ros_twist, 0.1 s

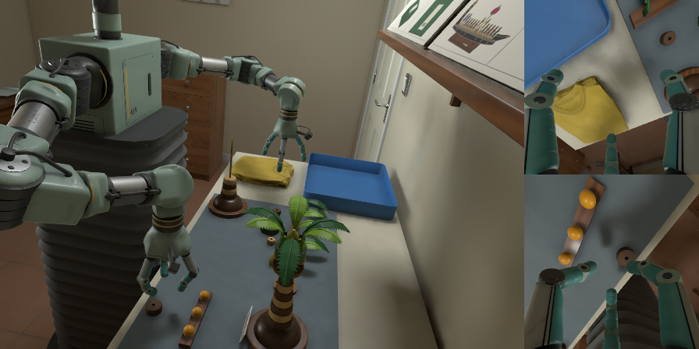R 312 -326 73, -3 0 -100, -100 0 3, 50, tips 0 -33 146, 28 17 146, -29 16 147. L 479 291 142, 0 0 -100, 0 -100 0, 142, tips 0 82 147, 71 -41 147, -71 -41 147. Base. Camera 570 -909 648, -12 89 -43, 98 18 10

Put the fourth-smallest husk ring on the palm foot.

right_twist: {linear: {x: -0.013, y: -0.053, z: -0.015}, angular: {x: 0.02, y: -0.05, z: 0.03}}
right_gripper: {position: 0.050}
right_thumb: {thumb_x: 0.000, thumb_y: 0.000, thumb_z: 0.000}
right_index: {index_x: 0.000, index_y: 0.000, index_z: 0.000}
right_middle: {middle_x: 0.000, middle_y: 0.000, middle_z: 0.000}
left_twist: {linear: {x: 0.000, y: 0.000, z: 0.000}, angular: {x: 0.00, y: 0.00, z: 0.00}}
left_gripper: {position: 0.142}
left_thumb: {thumb_x: 0.000, thumb_y: 0.000, thumb_z: 0.000}
left_index: {index_x: 0.000, index_y: 0.000, index_z: 0.000}
left_middle: {middle_x: 0.000, middle_y: 0.000, middle_z: 0.000}
cmd_vel: {linear: {x: 0.000, y: 0.000}, angular: {z: 0.00}}
